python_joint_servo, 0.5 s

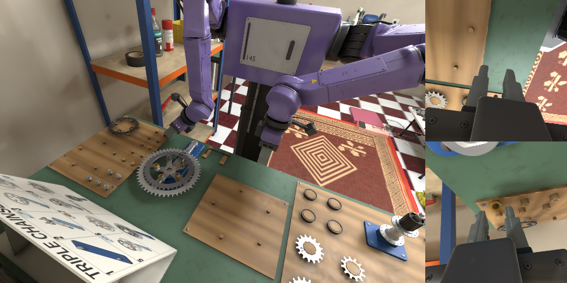R joints 122 -13 13 125 -65 -52 22, 323 -299 37, 2 -65 -76, 100 2 0, 27. L joints 113 35 54 125 -66 -71 13, 373 87 127, 0 0 -100, -100 -1 0, 24. Torso joints 817. Base. Camera 840 99 546, -70 -28 -65, -43 90 8
right.servo_j([2.128, -0.227, 0.223, 2.190, -1.143, -0.902, 0.375])
right.gripper.move(0.027)
left.servo_j([1.976, 0.609, 0.947, 2.180, -1.153, -1.245, 0.234])
left.gripper.move(0.024)
torso.move(0.817)
base.move(0.000, 0.000, 0.000)

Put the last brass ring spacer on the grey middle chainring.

right.servo_j([2.041, -0.172, 0.197, 2.151, -1.219, -0.967, 0.448])
left.servo_j([1.974, 0.610, 0.947, 2.179, -1.153, -1.245, 0.233])
